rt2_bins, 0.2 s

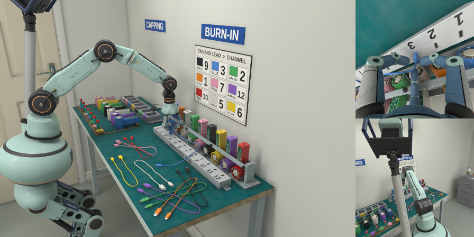R 545 -175 68, -1 -5 -100, 86 50 -3, 24, tips 0 -20 133, 18 10 133, -17 10 133. Base. Camera -102 -1432 683, 45 82 -37, 88 -48 -1

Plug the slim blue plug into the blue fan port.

0 121 133 147 128 128 130 212 128 128 128 128 127 128 128 128 128 128 128 128
